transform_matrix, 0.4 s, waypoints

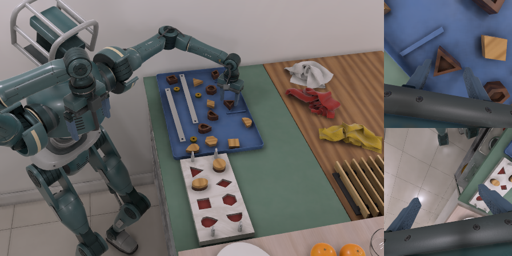R 325 -136 443, 0 0 -100, 0 100 0, 110. L 312 634 32, 0 -1 -100, -99 -11 0, 61. Base. Camera 1082 -656 1239, -44 58 -68, 79 61 0
right matrix: -1.000 0.000 0.000 0.325 0.000 1.000 0.000 -0.136 0.000 0.000 -1.000 0.443; gripper: 0.110
left matrix: 0.107 -0.994 0.001 0.312 -0.994 -0.107 -0.006 0.634 0.007 0.000 -1.000 0.032; gripper: 0.061
base: 0.000 0.000 0.000

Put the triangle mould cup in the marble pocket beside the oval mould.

left matrix: 0.107 -0.994 0.002 0.312 -0.994 -0.107 -0.006 0.634 0.006 -0.002 -1.000 0.030; gripper: 0.037
